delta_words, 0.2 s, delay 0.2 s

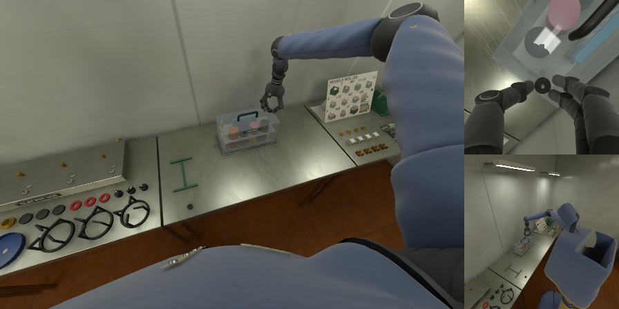R 240 680 839, 0 100 0, -82 1 58, 28, tips 0 -24 176, 15 28 178, -15 24 178. Base. Head -2 54. Camera 894, 0 81 58, 100 0 0

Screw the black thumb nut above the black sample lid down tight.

R away 1 tipaway 0 close 8t500500500i500490500m500495500 E500500
